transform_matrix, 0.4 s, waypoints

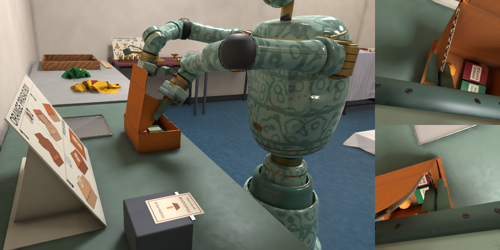R 582 -204 162, 30 2 -95, 4 -100 -1, 2. L 556 -3 126, 63 11 -77, 19 -98 1, 2. Base. Camera 747 902 428, -30 -89 -34, -95 30 4
right matrix: 0.954 0.038 0.298 0.582 0.034 -0.999 0.018 -0.204 0.298 -0.007 -0.954 0.162; gripper: 0.002
left matrix: 0.755 0.189 0.628 0.556 0.155 -0.982 0.109 -0.003 0.637 0.014 -0.771 0.126; gripper: 0.002
base: 0.000 0.000 0.000

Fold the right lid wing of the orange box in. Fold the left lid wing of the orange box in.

right matrix: 0.840 0.039 0.540 0.556 0.016 -0.999 0.047 -0.205 0.542 -0.031 -0.840 0.144; gripper: 0.000
left matrix: 0.558 0.188 0.808 0.542 0.133 -0.982 0.137 -0.006 0.819 0.031 -0.573 0.108; gripper: 0.000
